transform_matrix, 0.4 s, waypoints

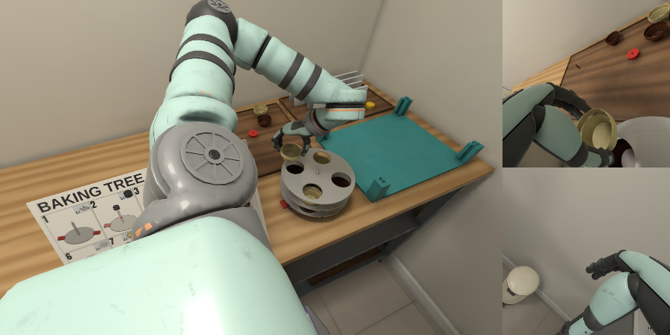R 402 -541 383, 0 0 -100, 100 0 0, 81, tips 13 -10 103, 18 89 104, 3 90 105. L 304 458 157, 1 1 -100, 67 -74 -1, 52, tips 13 -6 104, 18 -70 105, 3 -71 105. Base. Head 67 48. Camera 36 72 612, 24 61 -75, 92 -39 -3
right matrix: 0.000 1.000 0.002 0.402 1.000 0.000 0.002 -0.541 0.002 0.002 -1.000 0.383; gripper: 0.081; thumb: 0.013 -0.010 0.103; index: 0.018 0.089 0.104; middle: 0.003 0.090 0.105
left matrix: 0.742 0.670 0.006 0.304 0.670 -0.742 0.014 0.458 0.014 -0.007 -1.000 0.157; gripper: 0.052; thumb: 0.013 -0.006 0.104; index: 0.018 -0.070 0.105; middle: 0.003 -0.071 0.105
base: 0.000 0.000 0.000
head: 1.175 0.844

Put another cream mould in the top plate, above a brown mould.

right matrix: 0.000 1.000 0.002 0.402 1.000 0.000 0.003 -0.542 0.003 0.002 -1.000 0.383
left matrix: 0.750 0.661 0.002 0.310 0.661 -0.750 0.005 0.437 0.005 -0.003 -1.000 0.145; gripper: 0.037; thumb: 0.014 -0.014 0.104; index: 0.018 -0.064 0.105; middle: 0.003 -0.069 0.105
